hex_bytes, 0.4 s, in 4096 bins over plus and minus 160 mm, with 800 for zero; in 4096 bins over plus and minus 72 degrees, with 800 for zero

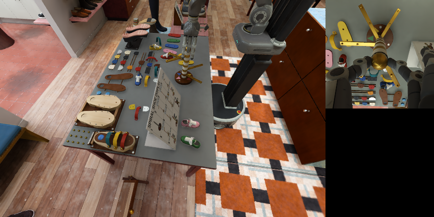R 172 563 872, 0 100 1, -15 1 -99, 31, tips 0 -29 175, 30 99 175, 0 25 177, -30 100 174. Base. Camera 858, -1 84 55, 100 1 0

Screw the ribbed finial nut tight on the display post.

7F07FF80180480BD00E588007EE80680080080080080680D8007EC80B800800800
